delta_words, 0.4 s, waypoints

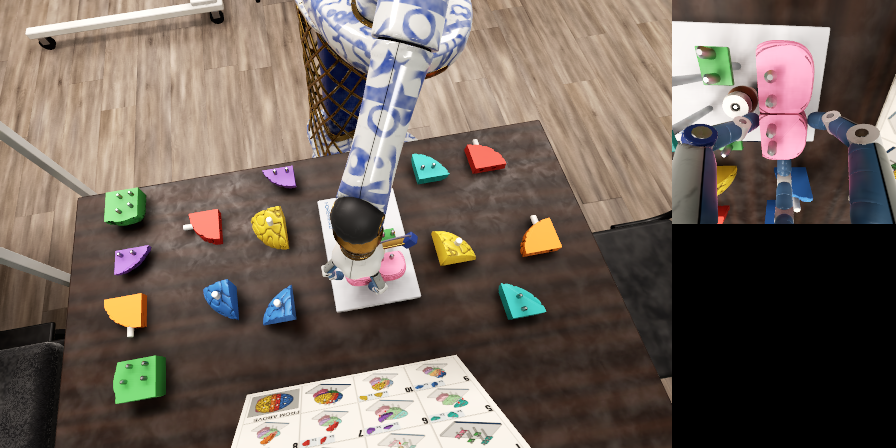R 20 735 204, 3 100 -2, -32 -1 -95, 61, tips 0 -39 146, 34 19 146, -32 19 146. Base. Camera 1566, -3 92 38, 100 3 0

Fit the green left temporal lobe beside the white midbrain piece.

R up 63 open 3t500499500i501501500m497501501 B500500500
